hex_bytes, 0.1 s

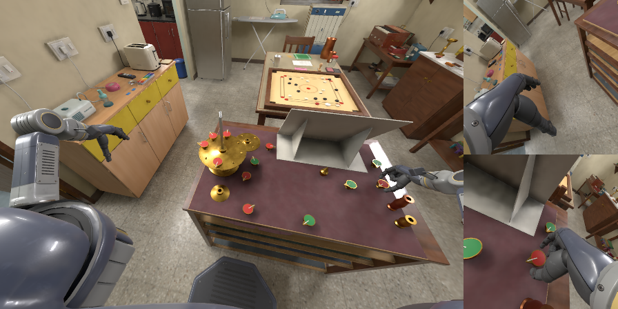R 647 576 334, -17 98 5, 30 0 95, 34, tips 15 13 124, 15 80 126, 6 44 74, -10 41 66, -21 39 60. L -460 456 426, 0 100 0, -12 0 -99, 96, tips 15 12 123, 21 -106 124, 4 -106 125, -13 -107 122, -28 -104 102. Base. Head 12 49. Camera 1439, 0 76 65, 100 0 0

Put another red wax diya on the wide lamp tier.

800800800800800800A53800800800800800800800800800800800800800800800800800800800800800000800800800800800800800800800800800800800800800800800800800800
